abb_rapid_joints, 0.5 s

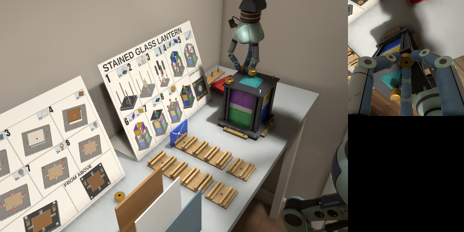R joints 16 6 116 4 49 139, 372 -108 959, 0 0 -100, -92 -38 0, 21, tips 0 -18 146, 17 7 146, -15 10 146. Torso joints 216. Base. Camera 158 774 1396, 39 -71 -58, -89 -46 -3
MoveAbsJ [16.0,5.8,115.7,3.6,48.7,139.3], vmax, fine, tool0;
g_MoveTo 20.5;
Set_thumb [0.0,-17.9,146.3];
Set_index [17.1,7.3,145.7];
Set_middle [-15.2,10.2,146.3];
Set_torso [216.1];
Set_base [0.0,0.0,0.0];

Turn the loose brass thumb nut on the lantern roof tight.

MoveAbsJ [16.0,5.8,115.7,3.6,48.8,139.8], vmax, fine, tool0;
g_MoveTo 38.0;
Set_thumb [0.0,-27.1,145.8];
Set_index [22.9,12.9,146.7];
Set_middle [-23.8,13.5,146.4];
Set_base [0.0,0.1,0.0];
